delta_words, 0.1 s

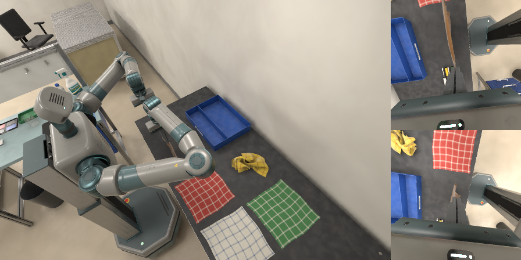R -266 841 642, 0 100 1, -86 1 -51, 2. L -389 841 846, 1 100 0, -86 1 -51, 2. Base. Camera 1150, -10 77 63, 99 13 0

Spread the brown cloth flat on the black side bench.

R left 21 up 11 near 12 tipaway 0 close 2 L left 20 up 11 near 11 tipaway 0 close 2
